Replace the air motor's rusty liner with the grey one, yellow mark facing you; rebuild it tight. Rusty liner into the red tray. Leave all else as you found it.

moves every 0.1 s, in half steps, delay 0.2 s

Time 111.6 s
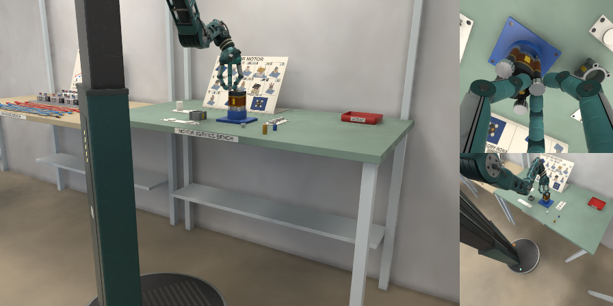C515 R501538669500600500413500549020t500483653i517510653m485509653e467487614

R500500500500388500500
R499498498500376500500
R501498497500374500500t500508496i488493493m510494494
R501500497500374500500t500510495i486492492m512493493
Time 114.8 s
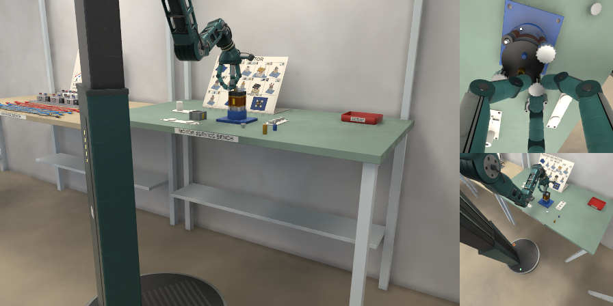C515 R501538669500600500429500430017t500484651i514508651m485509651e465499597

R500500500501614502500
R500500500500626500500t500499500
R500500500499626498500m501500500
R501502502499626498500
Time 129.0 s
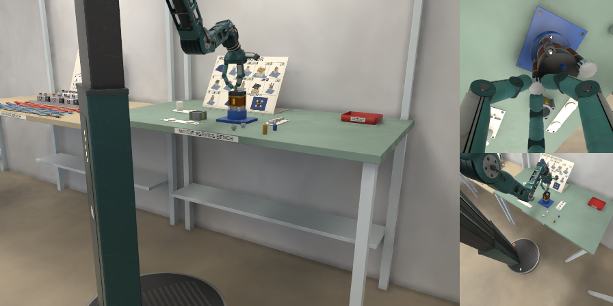C515 R507539679501600500440500420016t500484651i514508652m486508651e470493605

hold
hold
R501496497500506500500t500505497i492495496m508496496
R501494497500518500500t500501500i499500500m501500500
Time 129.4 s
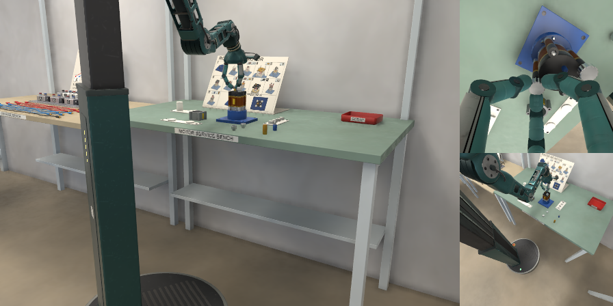C515 R507539679500600500443500418016t500484651i514508652m486508651e471494605

R499496498498556501500t500499500i501500500m499500500
R499496498499594503500t500499500i501501500m499501500
R497498499500614500500t500499499i502501499m499500499
R498500501499618498500t500499499
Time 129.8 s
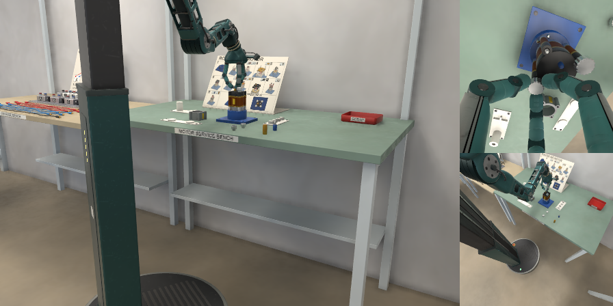C515 R507538678500600500423499436019t500482652i515509652m484509652e470493606

R499500503499618498500i501501500
R501500502500616500500
R503500501500606500500
R501502502500596500500i501500500
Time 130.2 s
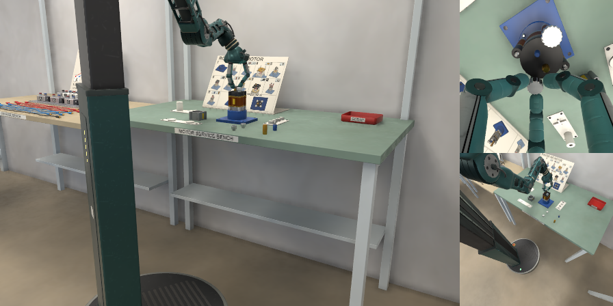C515 R507538678500600500401500513022t500481651i517510651m483510651e469485616

R500502500500576500500t500501501i498499501m502499501
R499500498498540501500t500502501i497498501
R499500498498508501500t500502501m503498501
R500500500500494500500t500499500i498499499m502499499
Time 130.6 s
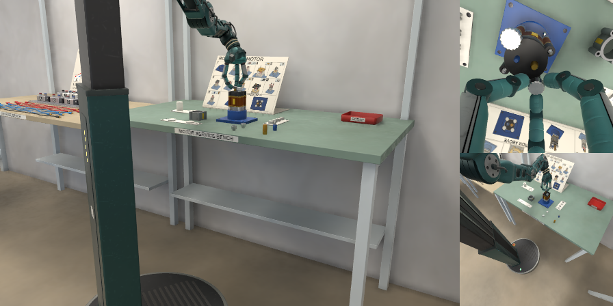C515 R507539678500600501427500568021t500481652i516509652m484509652e473470627

R500502500500478500500t500503498i494497496m506496496
R500502500500444500500t500507496i490494494m510494494
R500500500500412500500t500506497i491495495m509495495
R499498498500392500500t500506497i490494495m509495495
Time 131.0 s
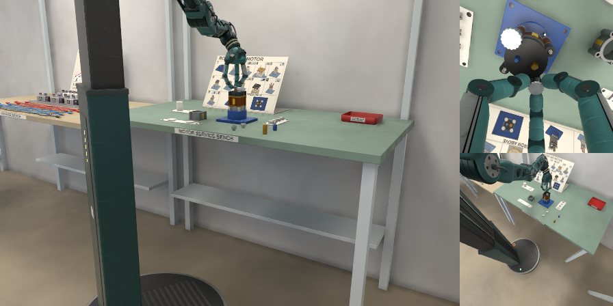C515 R507539679500600500420500560017t500482651i514508652m485508652e473470628

R499498498502384499500t500507497i489494494m511494494
R499500498502382499500t500509496i487493493m512493493
R499498498502382499500t500510496i486492492m514492492
R501498497500380500500
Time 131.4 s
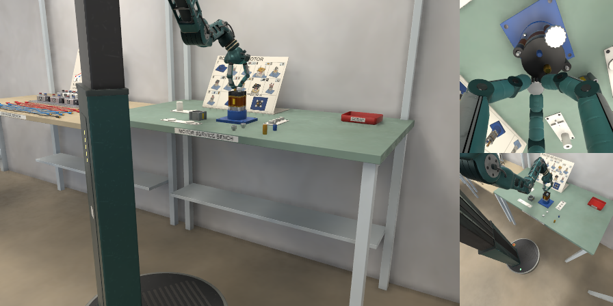C515 R507539679499600500401499489016t500483651i514508651m486508651e469485616

R502498499500390500500t500507497i490494495m510494495
R502496499502434499500t500502499i496498498m504498498
R502494499502488499500t500499500i501500500m499500500
R500496500501548502500t500498500
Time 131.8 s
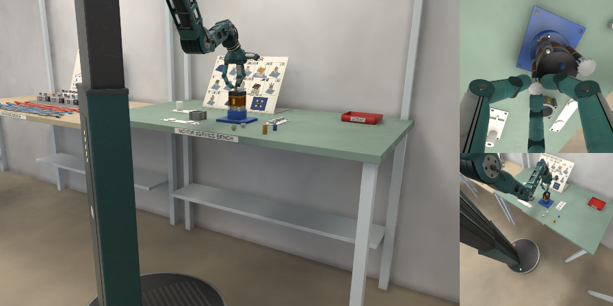C515 R507539678500600499432499426016t500483651i514508651m486508651e470493606

R500496500501592502500i501501500m499500500
R498500501500616500500m500500499
R500500500500620500500
R501500502498620501500
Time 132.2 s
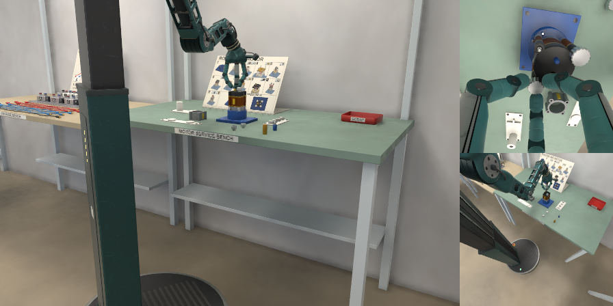C515 R507538678499600500412500452021t500481651i515509652m483510652e469492608

R501500502497618499500t500501500
R502500499497606499500
R500502500500594500500
R500502500500576500500t500502501i501501500m498501501
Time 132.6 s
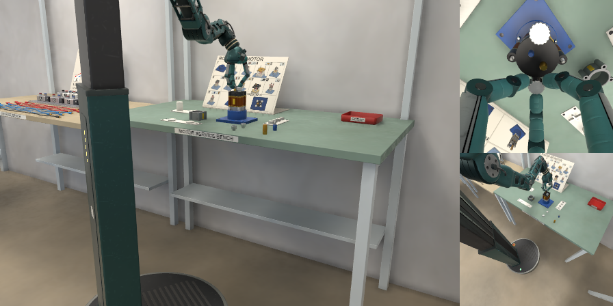C515 R507538679499600500403499524021t500481651i516509652m484509651e470481620

Rt500501500i496498499m502499500
R501500497500508500500t500506497i490494495m508495496
R499500498500494500500t500509496i486492493m513493494
R500500500500478500500t500506497i490494495m508495496
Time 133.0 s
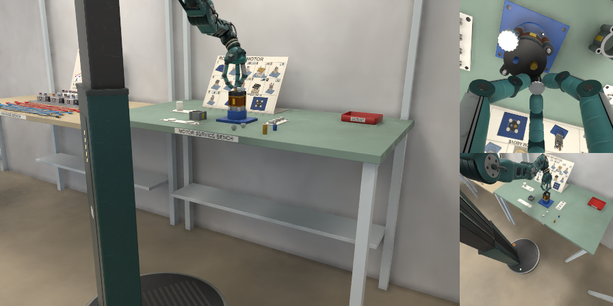C515 R507539678500600500427500568019t500483652i515509652m484509651e474468629

R500500500500444500500
R500500500500412500500
R500500500500392500500t500507497i489494494m509495495
R500500500500384500500t500508496i488493493m510494494
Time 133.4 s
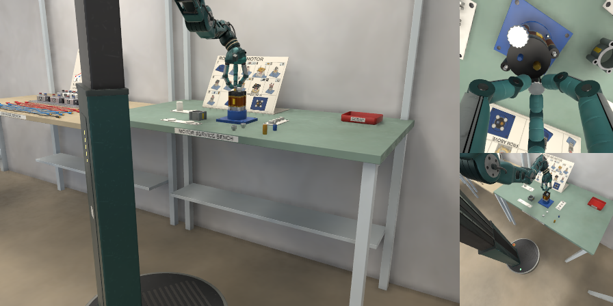C515 R507539678500600500412500547016t500484651i514508651m485508651e472474625

R499500498502382499500t500509495i486492492m512493493
R499500498502382499500t500509496
R499500498500382500500
R501498497500388500500
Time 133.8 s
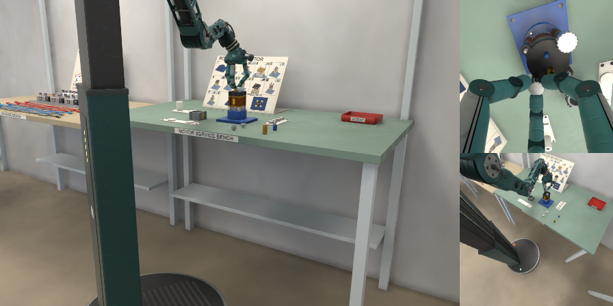C515 R507539679499600500405499468016t500484651i514508651m486508650e469488613

R502498499502428499500
R502498499502470499500
hold
Rt500505498i492494496m507495497
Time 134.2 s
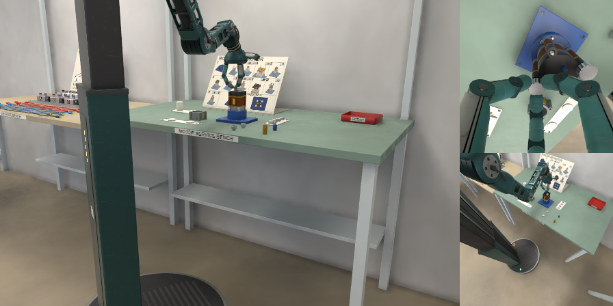C515 R507539679500600500442500419016t500484651i514508651m486508650e470493605

Ri492494496m507495497
Ri491494496m507495497
Ri491494495m507495496
R501500497
hold
Ri492494495m507494496
Ri492494495m507494496
Ri492494495m507494496
R501498497500504500500t500503499i496497498m504497498
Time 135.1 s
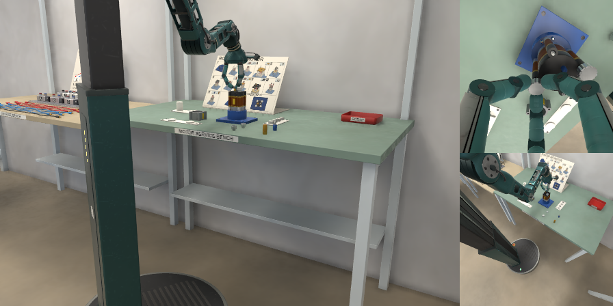C515 R507539679500600500442500418016t500483651i514508651m485509651e471494605

R501494497500508500500t500501500i500500501m501500500
R501494497500534500500t500499500i501500500m499500500
R499496498498576501500t500498500i501501500m499501500
R498498501500606500500
R499498503500616500500i501501500
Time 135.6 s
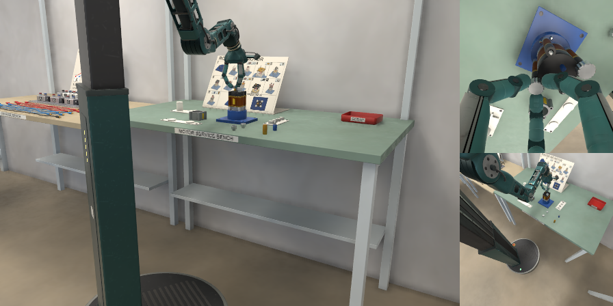C515 R507538678500600500435500424019t500482652i515508652m483510652e470493605

R501500502500618500500
R501500504499620498500
R501502502499612498500m501500499
R501502502500600500500
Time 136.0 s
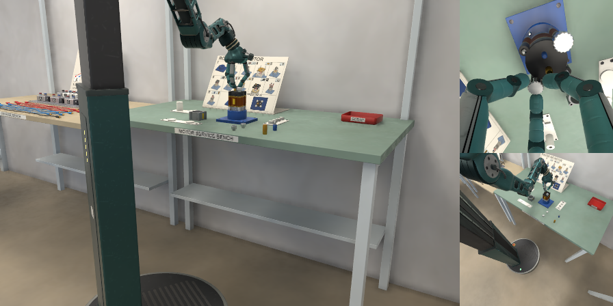C515 R507538678499600500400499492022t500481652i516509652m483510652e469487614

R500502500500590500500t500500501i501501501m499500501
R502500499498558501500t500503501m501499502
Rm502499501
R499502498500498500500t500501500i499500500m501499500
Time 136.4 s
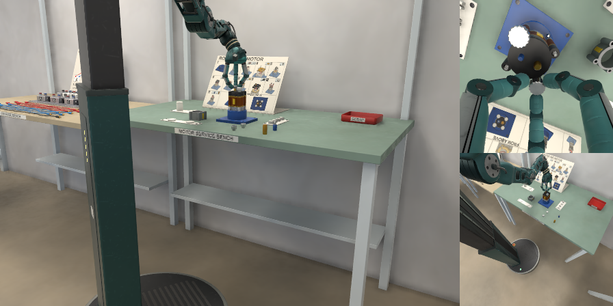C515 R507538678500600501420500561022t500481652i516509652m483510651e473472626

R500500500500490500500t500504498i493496497m505497497
R500500500500462500500t500508496i488493495m510494495
R500500500500426500500i489494495
R499500498500400500500t500508496i488493494m510494495
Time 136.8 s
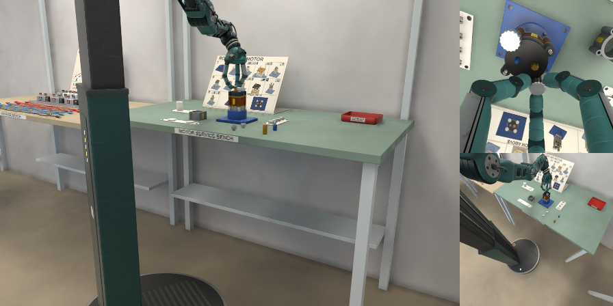C515 R507538678500600500426500567020t500483653i517510653m484509652e473469628

R499500498500388500500t500509496i487492493m511494494
R499500498500382500500t500510495i485492492m513493493
R499500496502380499500t500511495i484491491m514492492
R499500496502380499500
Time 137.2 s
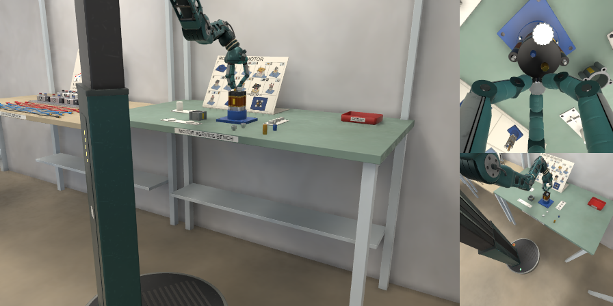C515 R507538679499600500401500510016t500485652i515509652m485508652e470483618

R501500496500382500500
R501498497500410500500t500506497i492495496m507496496
R501496497503458501500t500500499i500500501m500500501
R501496497503520501500t500499500i501500500m499500500
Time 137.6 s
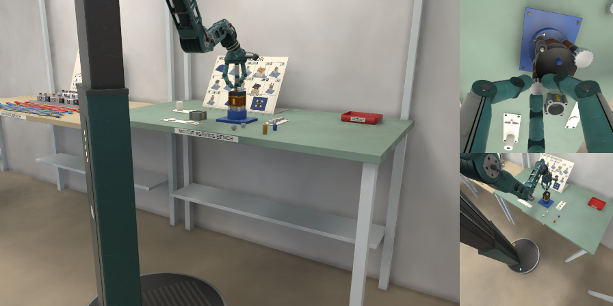C515 R507538679500600499419500441016t500485652i514508652m486508651e470492607

R499498498501574502500t500499500i501501500m499501500
R497498499501606502500t500499500i502501499m499501499
R498498501500618500500t500498500i503502500
R501500502500620500500t500499499m499501499
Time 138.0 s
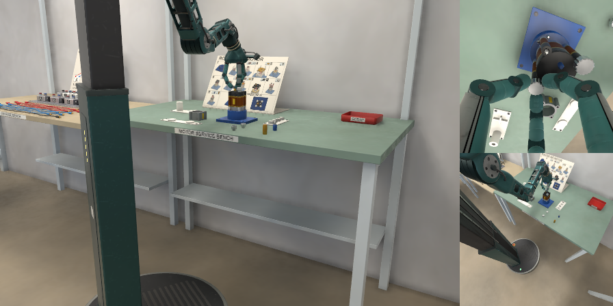C515 R507538678500600500430500429020t500483652i515509653m483510653e470493607

R501500502500620500500
R501500502498612501500t500499500
R501500502497600499500t500498501m500500501
R501502502500588500500t500499501i499499500m499501501
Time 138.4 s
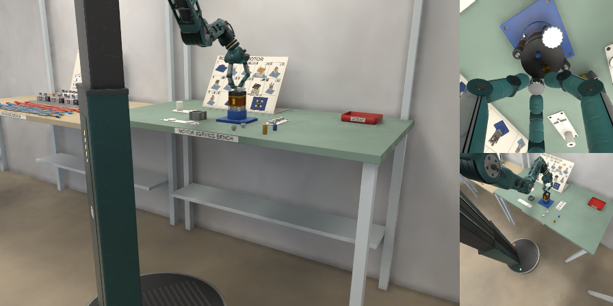C515 R507538678499600501401499514024t500481651i518510652m482510651e470484617

R500502500500558500500t500504501i496498500m502499501
R501500497500522500500m503498500
R501500497498498501500i497498500m504498500
R500500500500490500500t500502499i498499499m501499499
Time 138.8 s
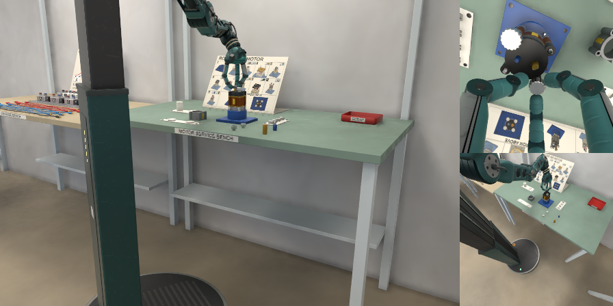C515 R507538679500600501426500567024t500481653i517510652m482511652e474469628

R500500500500462500500t500505497i493496496m505497497
R500502500500426500500t500508496i489494494m509495495
R500500500500400500500t500508496i489493494m509495495
R499498498500388500500t500508496i488493494m510494495
